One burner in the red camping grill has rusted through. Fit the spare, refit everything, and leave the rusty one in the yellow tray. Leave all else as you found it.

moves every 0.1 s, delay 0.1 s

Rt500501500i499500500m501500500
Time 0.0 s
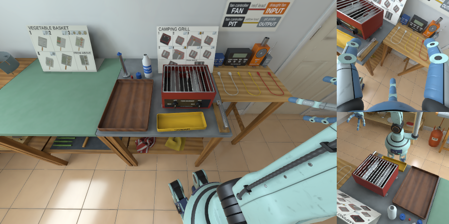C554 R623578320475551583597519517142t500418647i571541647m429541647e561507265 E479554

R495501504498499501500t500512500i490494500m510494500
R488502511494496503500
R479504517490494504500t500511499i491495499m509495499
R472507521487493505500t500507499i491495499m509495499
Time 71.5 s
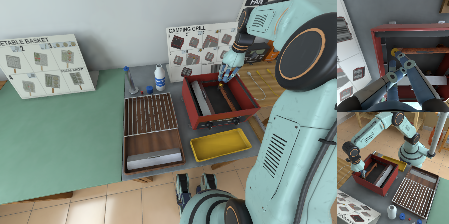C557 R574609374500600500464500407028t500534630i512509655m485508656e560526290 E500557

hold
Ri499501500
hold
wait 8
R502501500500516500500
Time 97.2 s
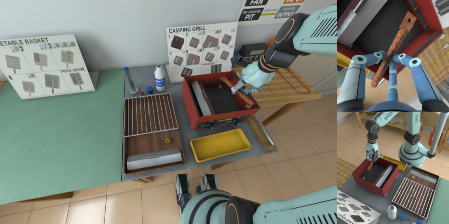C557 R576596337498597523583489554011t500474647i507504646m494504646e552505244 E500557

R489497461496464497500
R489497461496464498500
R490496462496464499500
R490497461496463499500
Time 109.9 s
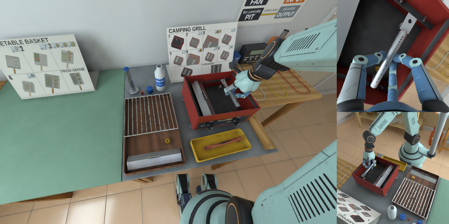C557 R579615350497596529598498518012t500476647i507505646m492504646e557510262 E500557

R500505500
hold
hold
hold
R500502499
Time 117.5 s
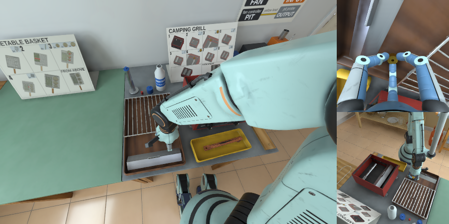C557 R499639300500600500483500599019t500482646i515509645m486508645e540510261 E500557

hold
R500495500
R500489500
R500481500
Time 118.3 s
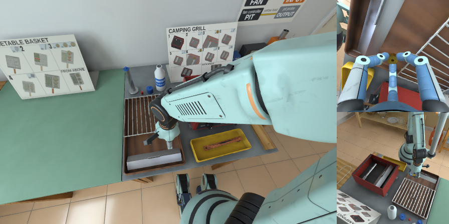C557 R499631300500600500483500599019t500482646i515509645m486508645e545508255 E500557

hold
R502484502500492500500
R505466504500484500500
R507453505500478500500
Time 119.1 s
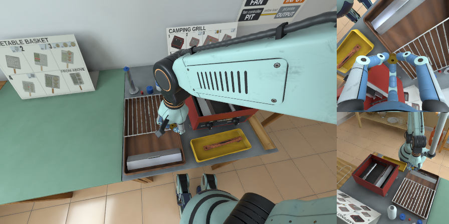C557 R507602306499600500434500575019t500482646i515509645m486508645e555505242 E500557

R538488539500470499500
R541497542500472499500
R541499542500472499500
R541500542500473499500
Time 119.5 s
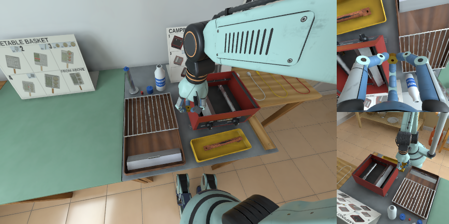C557 R524598324499600500408499540019t500482646i515509645m485507645e552505246 E500557

R541501543501473499500
R542501544501472499500
R543501543501472499500
R542501543501472499500
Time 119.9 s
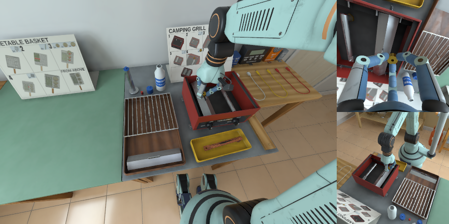C557 R542598342499600500400499500019t500482646i515509645m485507646e551509259 E500557

R542501543501472499500
R542501543501473499500
R542501543500473499500
R541503541500474499500
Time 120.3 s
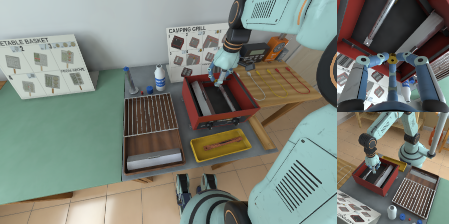C557 R560598360500600499409500459019t500482646i515509645m485507646e554516275 E500557

R538506538501476500500
R526516527501483500500
R515525515501490499500
R506527506
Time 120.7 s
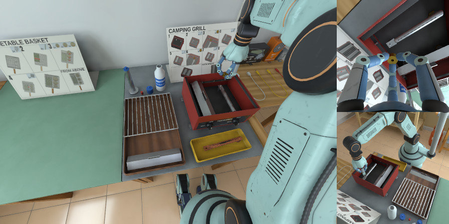C557 R572604372500600499423500437019t500482646i515509645m485507646e559524287 E500557

R502523502t500507497i493494496m508496496
R500514500
R500505500
hold
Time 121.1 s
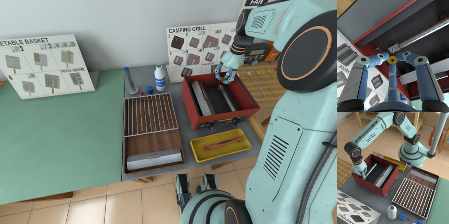C557 R572610372500600500423500436019t500482646i515508645m486508645e559525288 E500557

hold
hold
R500510500
R501518499
R501518499500499501500
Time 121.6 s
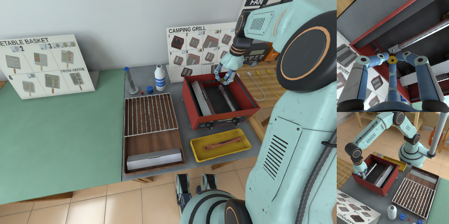C557 R573614372500600500423500436019t500482646i515508645m486508645e559526289 E500557

R501513500
R500509500500500500500
R500507500
hold
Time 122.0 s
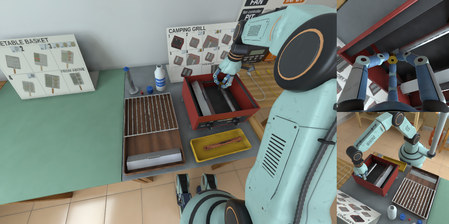C557 R573619372500600500423500436019t500482646i515508645m486508645e560527290 E500557

R500501500
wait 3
R500501500
R500502500t500505498i494496497m505496497
Rt500502499i498499499m502499499
Rt500499500i501501500m499501500
Rt500497500i503502500m497502500
Rt500497500
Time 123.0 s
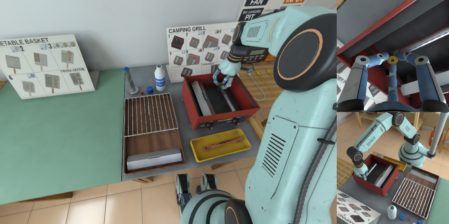C557 R573620372500600500423500436022t500480646i517509645m485509645e560527290 E500557

Ri502501500
hold
Ri502501501m497501501
Ri503501501
hold
Rm497500501
Ri503501501m497500501
Rm496500501
R499498501
R499485501
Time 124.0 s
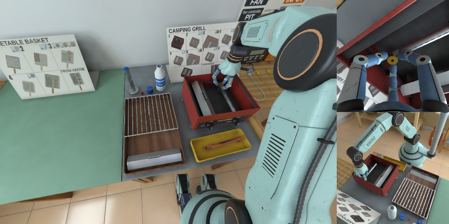C557 R573620372500600500424500436026t500478646i519510645m483511646e560527291 E500557

R500470501500498500500i501500500m496499500
R502464501500490500500t500499500m498501500
R503465503500481500500i500501500
R503472505500476500500t500498501i500501501
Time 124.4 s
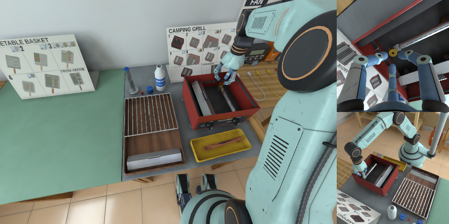C557 R573607372500600500431500428029t500478646i520510646m480510646e559525288 E500557

R503483505500477500500m500501501
R502492503499486500500i501501501
R501497501499495500500
R500500500500499500500
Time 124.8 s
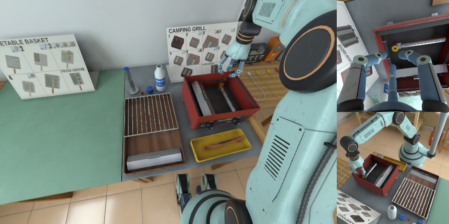C557 R574600374500600500452500412032t500476647i521512647m479512647e560525289 E500557

hold
hold
hold
Rt500508500i499500502m501500502
Rt500527499i498502506m497502506
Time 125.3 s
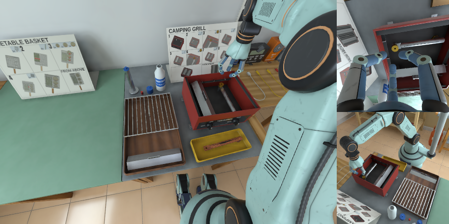C557 R574600374500600500452500412031t500477647i521512647m479512647e560525288 E500557

Rt500545491i493500508m502498508
Rt500546485i495502507m506496506
Ri493499502
hold
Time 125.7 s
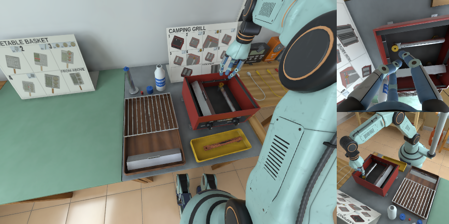C557 R574600374500600500452500412030t500526636i517514656m481510656e560525288 E500557

Rt500506496i496498500
Rt500504497i497499500
R500502500500499500500t500504497i498499500
R500514501500496500500
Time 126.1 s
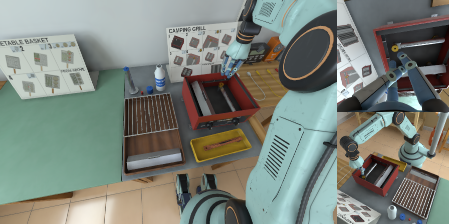C557 R574601374500600500453500412030t500533631i513513655m484508655e560525288 E500557

R500526501500492500500t500501499
R499529501500491500500
R499528500500492500500
R500521500500495500500
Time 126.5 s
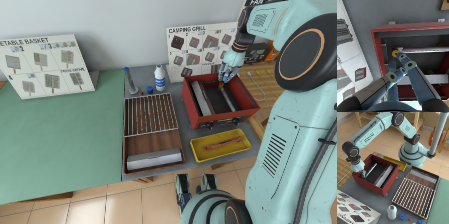C557 R574612374500600500463500407030t500534630i512512655m484508655e560527291 E500557

R501512500500502500500
R502505499501523500500
R503505498500545500500m501499500
R503505497500554500500
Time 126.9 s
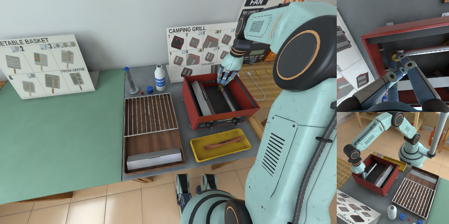C557 R575615374500600500436500423029t500534630i511510655m484509655e560527291 E500557

R502505497500557500500
R501504496500557500500i501504501
R500505496500557500500
R500505496500557500500i501505501
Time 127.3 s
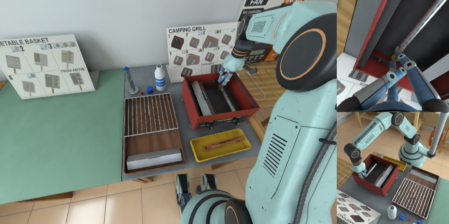C557 R576615372500600500400500495028t500534630i511508655m484508656e560526290 E500557

R499505496500558500500i502507501m502499500
R498505497500557500500i503508501
R497505497500557500500
R496505498500558500500i503509502m502499499
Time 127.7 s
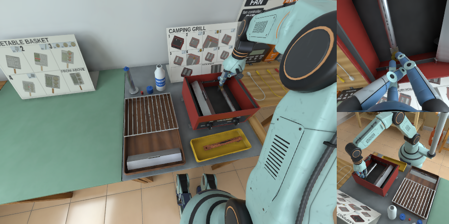C557 R575615370500600500431499572028t500534630i512509655m485507656e560525288 E500557

R496505499499557500500i502508501m503498499
R495505500499556500500i502509501m503499499
R495505500499557499500i503509501m501501500
R496505501500558499500i504510502
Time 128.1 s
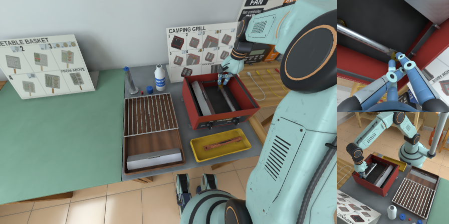C557 R573615370500600500507500600027t500534630i511511655m485506655e559525288 E500557

R496505502500558500500m501502500
R496505503499557500500m500503500
R497505505499557500500i503508501
R498505505499557500500i506509501
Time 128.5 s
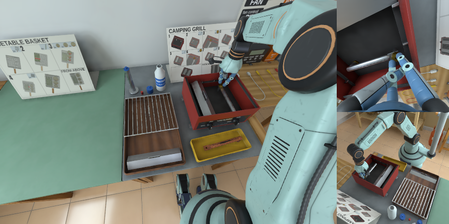C557 R571615371500600500579500561028t500534630i510512655m484507655e559525288 E500557

R499505505500557500500
R501504505500556500500i507509502m502502500
R501504505499557500500i508509502
R502504505499557500500
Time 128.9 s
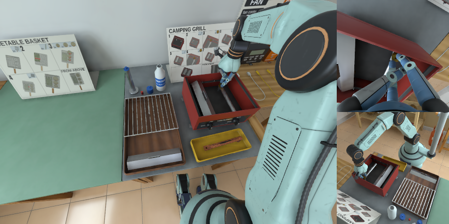C557 R571615373500600501598501481029t500534630i511512655m484508656e559526290 E500557

R503505504499557500500
R504505503499557500500i508508502
R505505503499557500500
R506505502500557500500i508508502
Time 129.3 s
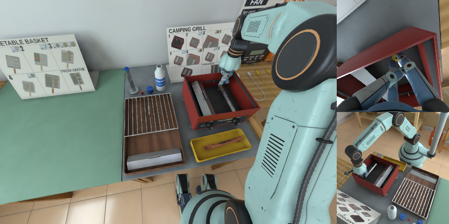C557 R572615374500600500551500414029t500534630i511513655m485509655e559527291 E500557

R505504501500554500500i509508502
R504498499499533500500
R502493499499508500500
R499493499500480500500i507505501m500499500
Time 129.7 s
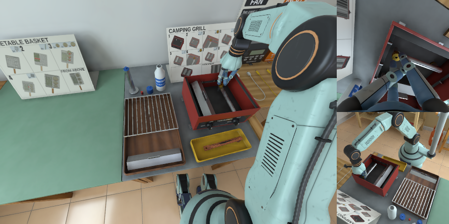C557 R573613374500600500505500400036t500534630i518519657m486509655e560527291 E500557

R496496499500456500500i499497500m499499500
R496498498500446500500i497495499
R497499498500444501500i496494499
R497499497500444501500i497496499
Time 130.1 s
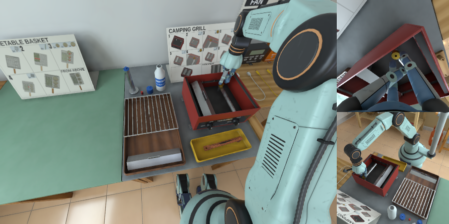C557 R572612374500600500570500429033t500534630i516515656m485508655e559526290 E500557

R498499496500443500500i496497499
R498499496500444500500
R499499496500444500500
R501499495500444500500
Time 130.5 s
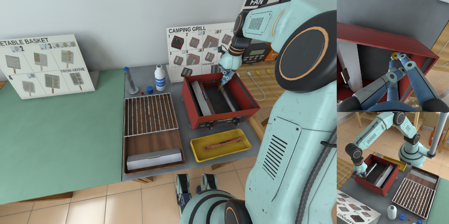C557 R571612372500600500600500506030t500534630i513513656m485508655e559525289 E500557

R502498495500444501500
R502498496500445501500
R503499497500444500500
R504500498500443500500
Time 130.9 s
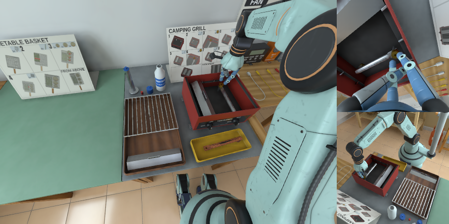C557 R572611370500600501562500578030t500534630i513512655m485508655e559524287 E500557

R504499498500444500500
R504499499500444500500
R504499500500445500500
R504499501500444500500
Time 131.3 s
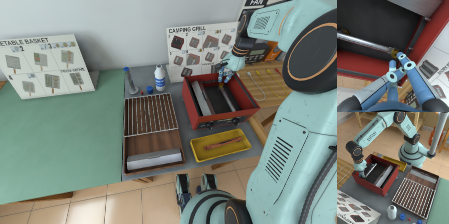C557 R574611370500600501483499599030t500534630i513512655m485508655e559524287 E500557

R504499502500444500500
R504499503500443500500
R503499503500443500500
R502499504500444500500
